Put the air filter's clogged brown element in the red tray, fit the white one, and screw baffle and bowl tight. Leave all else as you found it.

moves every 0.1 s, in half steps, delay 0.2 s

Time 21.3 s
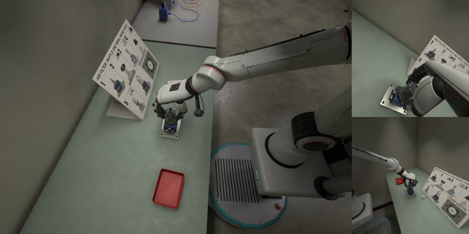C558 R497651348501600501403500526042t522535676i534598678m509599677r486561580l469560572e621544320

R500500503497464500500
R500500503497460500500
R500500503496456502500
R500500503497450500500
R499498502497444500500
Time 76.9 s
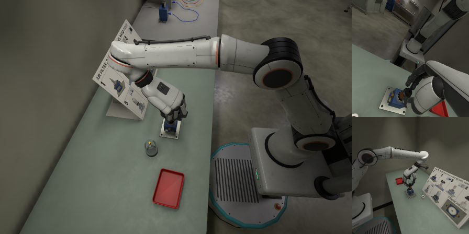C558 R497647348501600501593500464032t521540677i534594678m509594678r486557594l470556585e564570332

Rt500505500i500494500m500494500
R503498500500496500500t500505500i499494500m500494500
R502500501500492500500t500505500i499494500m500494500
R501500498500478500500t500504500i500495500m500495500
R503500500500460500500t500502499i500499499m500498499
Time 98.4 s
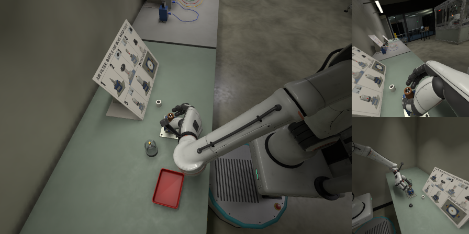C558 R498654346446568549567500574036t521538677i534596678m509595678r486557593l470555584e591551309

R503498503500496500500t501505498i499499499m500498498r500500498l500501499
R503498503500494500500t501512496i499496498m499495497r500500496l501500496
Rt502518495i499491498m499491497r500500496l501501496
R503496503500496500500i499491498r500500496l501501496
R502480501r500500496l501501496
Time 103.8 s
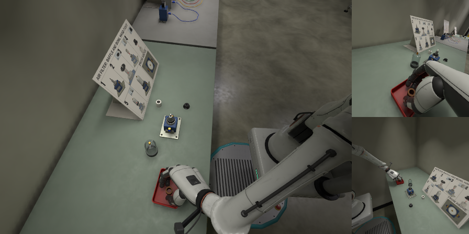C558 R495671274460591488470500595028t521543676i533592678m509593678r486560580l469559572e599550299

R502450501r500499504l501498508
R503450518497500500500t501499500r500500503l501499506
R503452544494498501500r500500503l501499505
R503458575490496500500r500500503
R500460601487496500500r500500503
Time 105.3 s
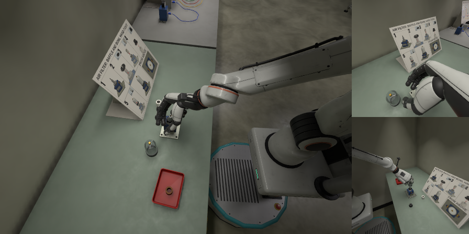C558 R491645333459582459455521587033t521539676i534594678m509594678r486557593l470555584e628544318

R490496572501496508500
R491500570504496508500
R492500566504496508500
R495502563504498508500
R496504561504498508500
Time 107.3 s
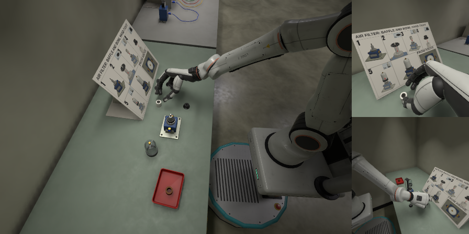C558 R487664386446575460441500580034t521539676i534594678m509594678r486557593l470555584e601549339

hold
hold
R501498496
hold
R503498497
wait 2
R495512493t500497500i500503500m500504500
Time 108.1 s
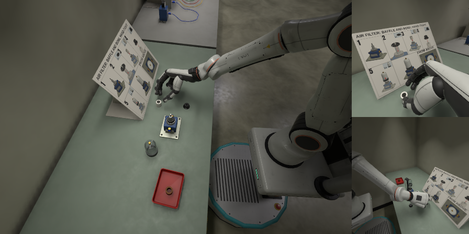C558 R487664385447575460441500580034t521539676i534594678m509594678r486557593l470555584e602549338

R489524488
R486530486
R486530486
R489526488
R492518491
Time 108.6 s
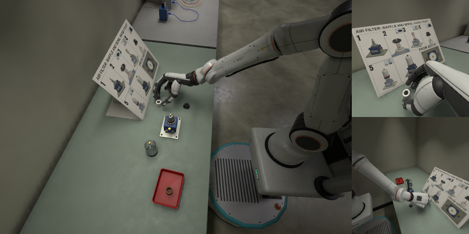C558 R484669383447575460440500580040t521536677i534597678m509598678r486557593l470555584e598550340

R495508496
hold
hold
hold
R503498500500498500500t500506500i500495500m500495500
R503498500500496500500t500512500i500489500m500490500
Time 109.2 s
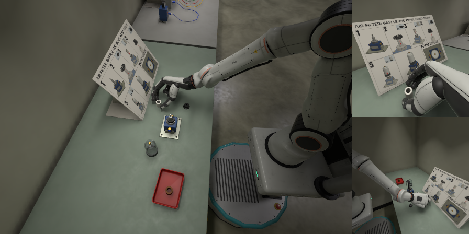C558 R482673382447575460440500580040t521536677i534597678m509597678r486557593l470555584e595552341

R502500501499496502500t500512500i500488500m500488500
R500500500499496502500t500502500i499499500m500499500
R501498498500496500500t501507498i499499499m500498499r500501498l500500498
R501498498500494500500t501515495i498496498m500496497r500500496l501500496
R500498500500494500500t501517495i499492498m500493497r500500496l501501496
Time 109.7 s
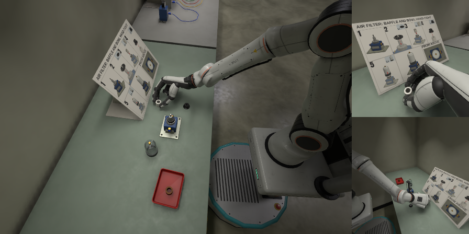C558 R482673382447574459438500579023t521544677i534588678m509589678r486557593l470555584e594552342

R500496500500496500500t501515495i499492497r500500496l501501496
R500488500t501515496i499490498m500491497r500500496l501501496
R503476500r500501496
R504468495495502496500i499491498r500501496l500501497
R505466491489506491500t502516495m499491497r500501496l500501497
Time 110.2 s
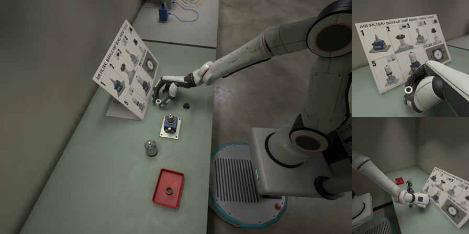C558 R482672382449574457435500576020t521547676i534588678m509590677r486557587l470557578e595553343

R505468488487510487500
R506472487487510487500i498493497r499501497l500501497
R506474487489510488500
R507478488486510489500
R509478486486512489500i499492498r500502499l500501499
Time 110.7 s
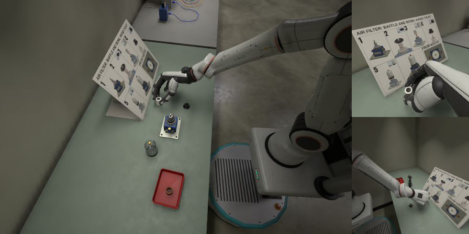C558 R483665380451574454440510579020t521547676i534587678m509589678r486558582l470558574e600549338

R508480484486512489500
R507478482486514489500
R510478482485516487500r499502499
R512476479486518489500
R513476477488518490500
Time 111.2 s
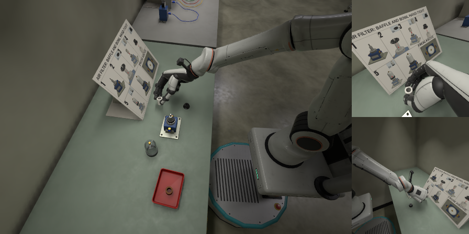C558 R485659376453573450451526583020t521547676i534588678m509589678r486560580l469560572e605547333

R513474475488520490500
R514474473491522492500
R516476472494524495500
R514478470498522496500
R512478473503518497500
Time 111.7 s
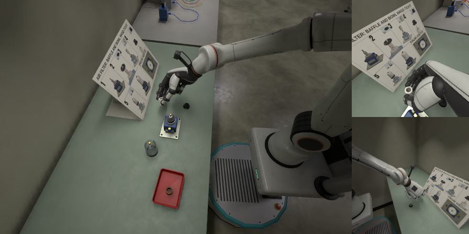C558 R487652370450571450470540587020t521547676i534588678m509589678r485561579l469560572e612545326

R512480476505518497500
R512482476507516498500
R510484475508516499500
R510484475511516499500
R512484473515516497500
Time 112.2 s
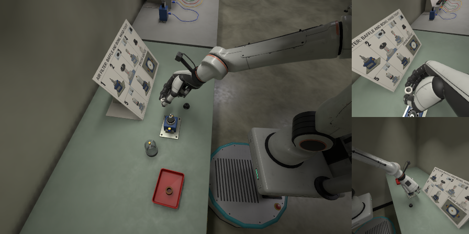C558 R491646363442573463490539592020t521547676i534588678m509589678r485561579l469560572e621544320

R514482467519518495500
R514480465522518495500
R516478456528520494500
R518478450534522494500
R517490452531520494500
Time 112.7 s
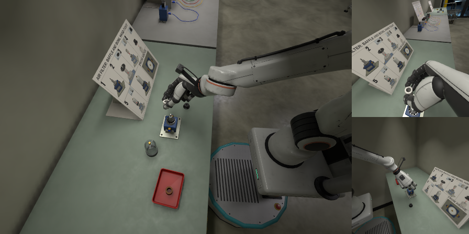C558 R494641356439578486507523597020t521547676i534588678m509589678r485561579l469560572e628543318

R512508461522514495500
R507520479511506496500
R502522494
R504514501
hold
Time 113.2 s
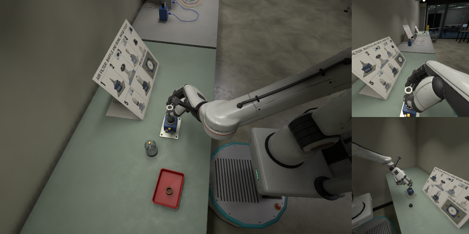C558 R497639347442581514522499597020t521547676i534588678m509589678r485561579l469560572e622544318

R503500500
hold
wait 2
R500500503
hold
hold
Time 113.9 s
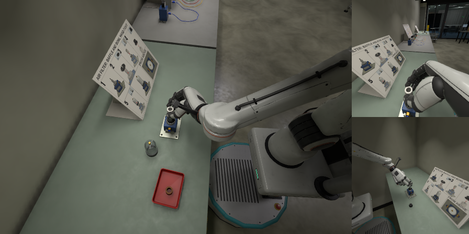C558 R498641347443581513522500598020t521547676i534588678m509589678r485561579l469560572e621544318

hold
R503502500505500504500
R503506500508500506500
R501516498506500505500
R501526498
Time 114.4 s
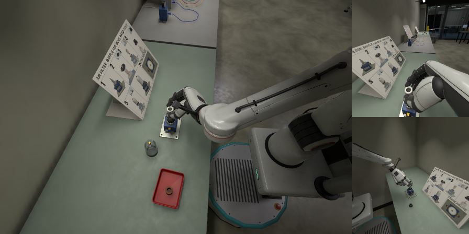C558 R498642347442580515522498598020t521547676i534588678m509589678r485561579l469560572e621544318

R502536501
R502540501
R502538501
R502532501
R502518501
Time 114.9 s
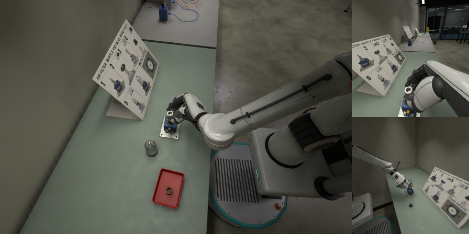C558 R498651347440579516522497597020t522547676i534588678m509589678r485561579l469560572e616544317

hold
R500502503
hold
Rt501511497i499494498m500493497
Rt500504499i500498499m500498499
R500500503t500499500i500501500m500501500
Rt500499500i500502500m500502500
Rt500499500i500502500m500502500
Rt500498500i500503500m500503500
Rt500494500i500506500m500505500r500499502l500499502
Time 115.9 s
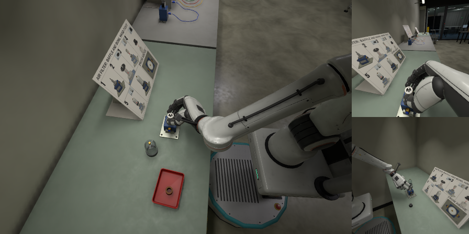C558 R498654347440579516522497597023t522544676i534589678m509590677r485561579l469560572e613544317

Rt500492500i500506500m500506500
R508484499i500505500r500497508l501497507
R522458495r500498505l502496506
R533450501500492497500r501496506l501498507
R533462520499476492500r500497505l501499505
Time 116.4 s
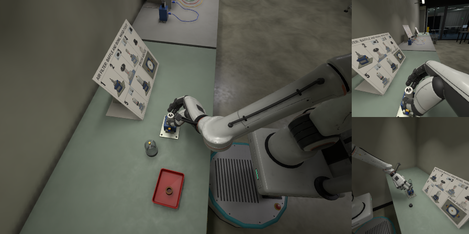C558 R498653347440579516522497597038t521537676i534596678m509597677r486559583l468558575e614544317

R531480538497460485500r500498504l500501504
R526496547497448482500r500500503l501500503
R521504546498446483500r500501502
R517506540501450486500r500501502
R510506529505458488500r500501502
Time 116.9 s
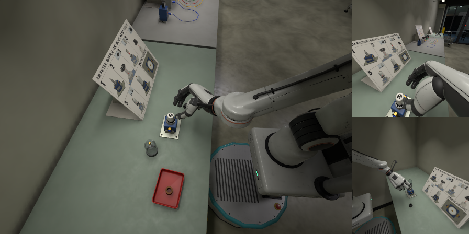C558 R506645352446584499494497600040t521536676i534597678m509597677r486555591l469556584e637544319

R508504522503466490500
R506504518504474493500
R504502517505478494500
R503502513505480494500
R503502513502480494500
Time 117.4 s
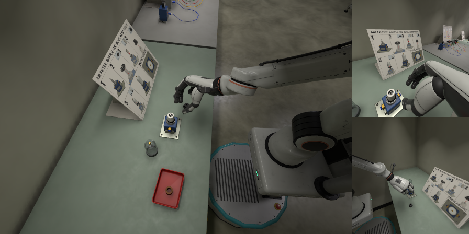C558 R510648359460590483457498590040t521536676i534597678m509597677r486557594l470555585e641545314

R503502513501482496500
R504502511504482495500
R502502510504482495500
R502504510503482497500
R504504511504480495500
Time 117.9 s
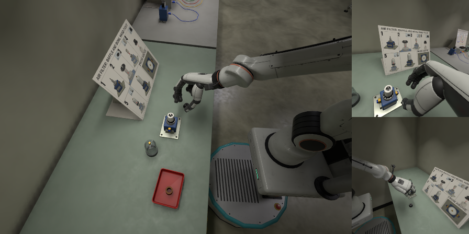C558 R511649362469593479441498581040t521536676i534597678m509597677r486557594l470555585e638545313

R504504511504478495500
R503506513505476497500
R503506513507474495500
R504506514508470494500
R503508515508466494500
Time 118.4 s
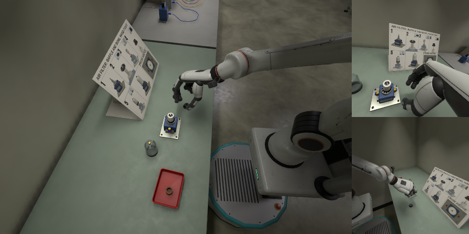C558 R512650365477595477426498568040t521536676i534597678m509597677r486557594l470555585e633544314

R503510518509462495500
R506512521512456495500
R508516522514452496500
R508520525515448497500
R510524526517444496500
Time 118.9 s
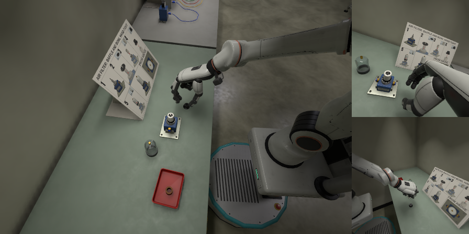C558 R514653369491598481408499539040t521536676i534597678m509597677r486557594l470555585e625543319

R511528530518440497500
R513536529517446501500
R512544523513454503500
R509538515509468502500
R504522508504486501500
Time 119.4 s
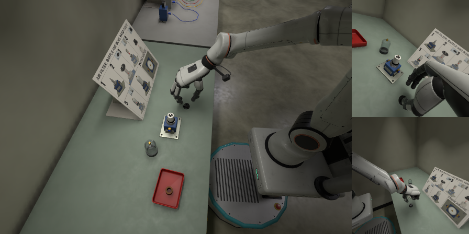C558 R517661378500600496401500487040t521536676i534597678m509597677r486557594l470555585e614545329

R502508501
R501502498
hold
hold
hold
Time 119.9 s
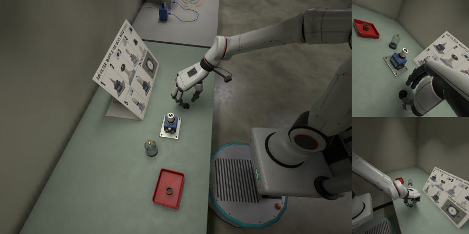C558 R518667380500600500404500473040t521536676i534597678m509597677r486557594l470555585e610546334

hold
hold
R501498498
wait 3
R500512497i500501500
R497526497t500504500i500499500m500498500r500501499l500500499
R498536499t500501500m500499500r500501500l500500499
R502538501t500502500m500499500
R503524500t501509498i499496499m500496499r500500497l500501497
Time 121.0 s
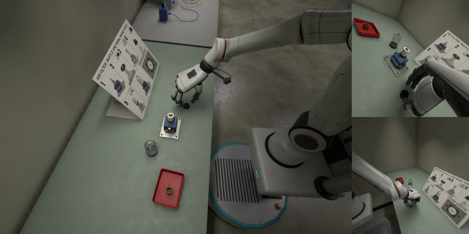C558 R517670379500600500404500473039t522537676i534597678m509597677r486557594l470555585e609547335

Rt500499500i500501500m500501500r499500500l500500501
Rt500505499i500498500m500498499r500500499l501500500
Rt500508499i500496500m500496499r500500496l501501497
Rt501511498i499494499m500494499r500500496l501501496
R500500500500502500500t500508498i499495499m500495499r500500496l501501496
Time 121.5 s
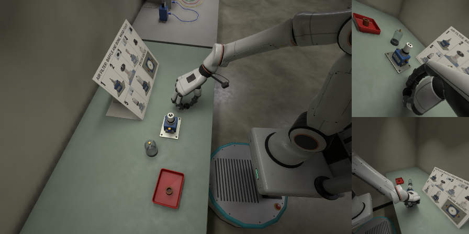C558 R517675380500600500404500473032t522541675i533595677m509595677r486557593l470556584e606547337

R500498500500504500500t500502500m500497500r500500496l501501497
R501498498500504500500i500498500r500501496l500501497
R501500498500504500500t500502500m500496499r500501496l500501497
R501500498500504500500t500504499i500498500r500501496l500501497
R500500500500504500500t500502500i500499500m500497500r499501496l500501497
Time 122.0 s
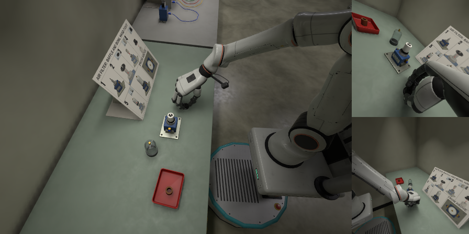C558 R517675380500600500403500475020t522549675i533590677m509591677r486557586l470557578e607547337

R500498500500506500500l500501497
Rr499502498
R503488500r500502498
R501474498501498498500t500503499i500498500m500497499
R495446491502480501500m500497499r500501499
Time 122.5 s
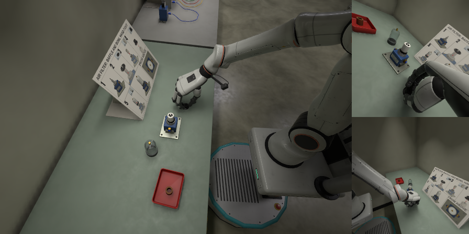C558 R517675379500600499402500479020t522548675i533589677m509590678r486559581l469559573e607547336

R487424479500460500500t500504499
R482422472500444500500m500496499
R478436467498436499500t500505499i500498500
R477448462497434497500t500506498i500497499m500495498
R477454462497434497500t501507498
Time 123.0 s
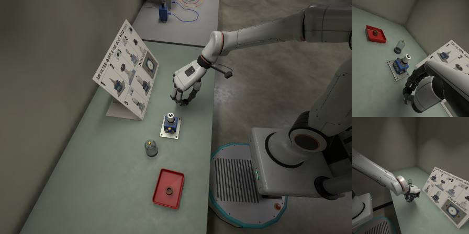C558 R515660376499600501411500454019t522548675i533589678m509589678r486561580l469559572e609546334

R476458460497434497500i499496499
R475460458497434497500m500494498
R472462456497432497500
R471464453497434497500
R466466446497436497500
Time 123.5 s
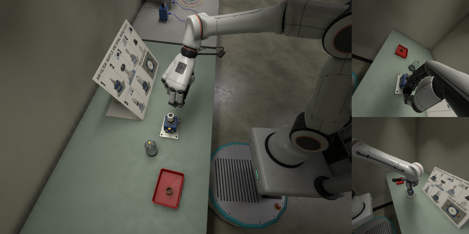C558 R508647365499600502455501411018t522549675i533588678m509589678r486561580l469559572e598550339

R463470441497438497500
R468490445497450497500
R473510454498464499500
R486518473498482499500
R498516490
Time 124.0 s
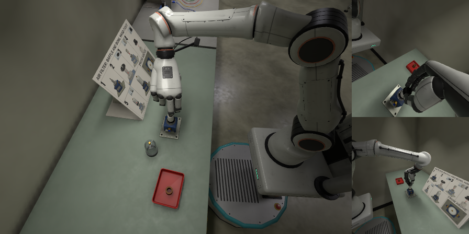C558 R499640352499600501511501401018t522549675i533588678m509588678r486561580l469559572e582558339

hold
hold
hold
R506502508490508510500
R509506515482514519500
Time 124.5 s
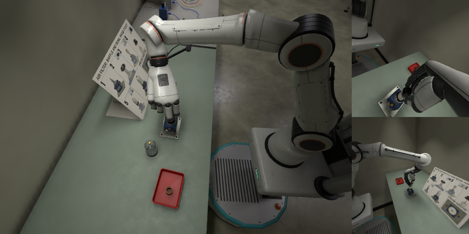C558 R497643348500600500518500402018t522549675i533588678m509588678r486561580l469559572e578560339

R508504512487510515500
R503504500495504506500
R498506493
R500506497
R501506498
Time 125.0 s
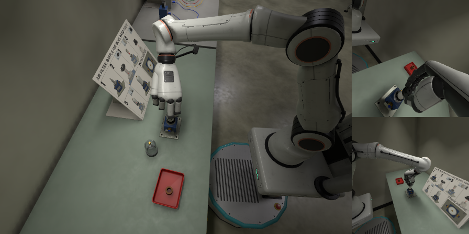C558 R497645349491599491512493401018t522549675i533588678m509588678r486561580l469559572e583558341

R503506500
hold
hold
R503500500500504500500
R503502500500510500500
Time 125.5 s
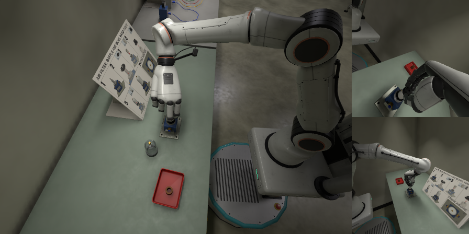C558 R497646349491599491512492401018t523549675i533588678m509588678r486561580l469559572e582558341

R503502500500522500500
R503504500500536500500
R504504498502560501500
R505504497503584500500i500497499m499494497
R507502495502594501500
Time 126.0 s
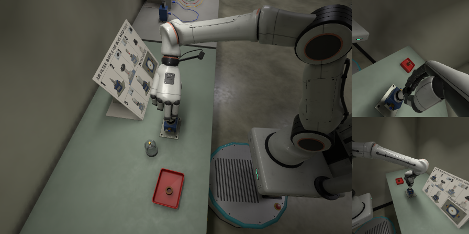C558 R497646349490599492495492400018t523549675i533588678m509588678r486561580l469559572e586555340

R507504495502590501500
R504504495503588503500
R504504495503580503500
R504504495503570503500
R503504497503558503500
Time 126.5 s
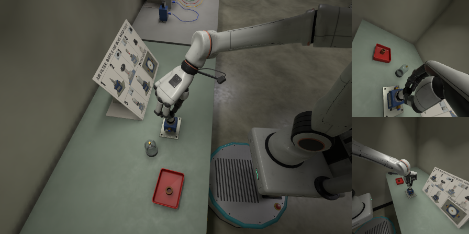C558 R498647349489599502424493435018t522548675i534588677m508587677r486561580l469559572e610545327

R503504497503550503500
R503506497502542501500
R503506497503536500500
R501506498503532500500
R501506498503530500500
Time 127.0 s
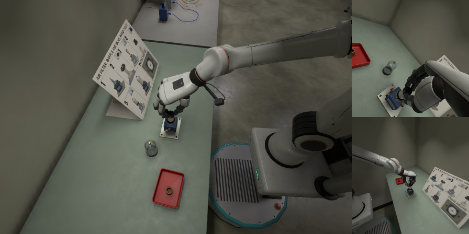C558 R498646348491599508402493483018t522549675i534588677m508588677r486561580l469559572e623543319

R501506498501528498500
R501506498500528500500
R503506500500528500500
R502506501500528497500
R500506500500530497500
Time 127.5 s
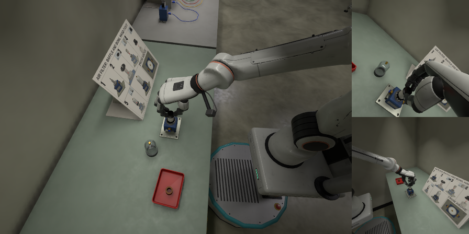C558 R498646348494599510401492515018t522549675i534588677m508588677r486561580l469559572e627543318

R500506500501534498500
R502506501501536498500
R502506501500540497500
R499506502498546499500
R499504502498556499500
